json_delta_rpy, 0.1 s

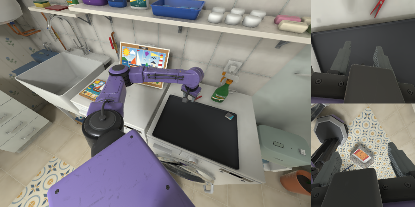R 258 -561 464, 0 0 -100, 0 -100 0, 94. L 549 267 89, 30 6 -95, 17 -99 0, 47. Base. Head 50 52. Camera 98 57 609, 39 47 -79, 77 -64 0

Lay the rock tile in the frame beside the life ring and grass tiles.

{"left": {"position": {"x": 16.6, "y": -25.3, "z": -3.3}, "rotation": {"roll": -0.1, "pitch": -0.3, "yaw": -0.8}}}
